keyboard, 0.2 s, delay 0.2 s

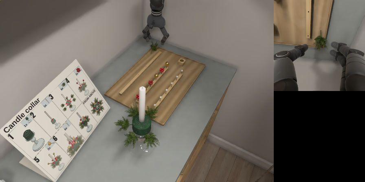R 113 815 1200, 3 100 5, -86 0 50, 72, tips 0 -48 177, 15 46 178, -15 47 178. Base. Camera 898, 0 73 68, 100 0 0

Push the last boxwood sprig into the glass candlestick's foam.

> a1 k1 e1 x1
